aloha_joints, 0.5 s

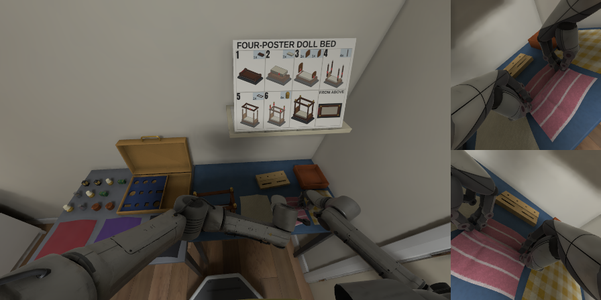R joints -13 46 -18 109 27 -44 24, 454 -425 26, -1 7 -100, 100 8 0, 0, tips 18 47 133, 26 59 135, 6 57 134, -11 46 61. L joints 49 -12 -98 68 10 -71 102, 436 -291 27, -2 -7 -100, -97 23 0, 0, tips 19 -49 132, 26 -61 136, 6 -52 131, -11 -47 60. Torso joints 863. Base. Head -4 45. Camera 135 -10 784, 70 -5 -71, -7 -100 0
[0.860, -0.211, -1.717, 1.192, 0.177, -1.246, 1.786, 0.00, 0.019, -0.049, 0.132, 0.026, -0.061, 0.136, 0.006, -0.052, 0.131, -0.011, -0.047, 0.060, -0.232, 0.802, -0.306, 1.909, 0.475, -0.765, 0.421, 0.00, 0.018, 0.047, 0.133, 0.026, 0.059, 0.135, 0.006, 0.057, 0.134, -0.011, 0.046, 0.061, 0.863, 0.000, 0.000, 0.000, -0.069, 0.785]

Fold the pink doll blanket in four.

[0.953, -0.185, -1.714, 1.264, 0.258, -1.278, 1.808, 0.00, 0.020, -0.064, 0.126, 0.023, -0.047, 0.131, 0.006, -0.050, 0.130, -0.011, -0.046, 0.061, -0.242, 0.841, -0.281, 1.986, 0.495, -0.818, 0.451, 0.00, 0.020, 0.065, 0.125, 0.023, 0.049, 0.131, 0.006, 0.049, 0.130, -0.011, 0.046, 0.060, 0.863, 0.000, 0.000, 0.000, -0.069, 0.784]
